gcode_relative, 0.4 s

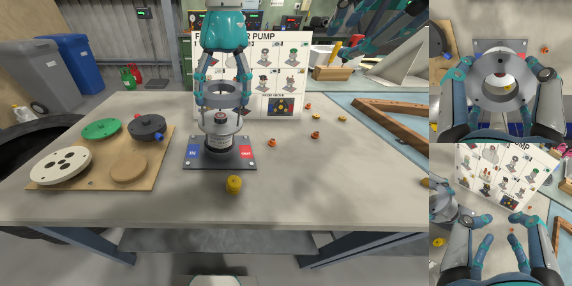R 450 -215 286, 70 10 -71, -15 -95 -29, 40, tips 0 -27 123, 27 0 123, 0 27 123, -27 0 123. L 465 -11 189, 0 0 -100, 71 -71 0, 108, tips 0 60 125, 61 0 125, 0 -61 125, -60 0 125. Base. Head 1 42. Camera 160 1 313, 74 1 -67, 1 -100 0

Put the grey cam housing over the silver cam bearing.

T1 G91 G1 X0.0 Y0.0 Z0.0 A0.0 B0.0 C0.0 S40.5
T2 G91 G1 X-0.8 Y0.0 Z-5.8 A0.0 B0.0 C0.0 S92.6
